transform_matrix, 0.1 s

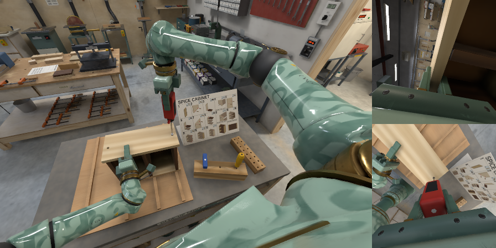R 492 -203 1305, 0 -1 -100, 74 -67 0, 42. L 520 -1 1116, 99 -17 0, 0 1 -100, 16. Base. Head -30 45. Camera 86 -40 1628, 61 -35 -71, -50 -87 0
right matrix: 0.671 0.741 -0.004 0.492 0.741 -0.671 -0.007 -0.203 -0.008 0.002 -1.000 1.305; gripper: 0.042
left matrix: -0.171 -0.003 0.985 0.520 -0.985 0.007 -0.171 -0.001 -0.006 -1.000 -0.004 1.116; gripper: 0.016
base: 0.000 0.000 0.000
head: -0.525 0.786

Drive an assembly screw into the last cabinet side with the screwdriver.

right matrix: 0.696 0.718 -0.010 0.491 0.718 -0.696 -0.007 -0.203 -0.012 -0.003 -1.000 1.298; gripper: 0.001
left matrix: -0.169 -0.003 0.986 0.519 -0.986 0.006 -0.169 -0.001 -0.005 -1.000 -0.004 1.118; gripper: 0.000
head: -0.522 0.785
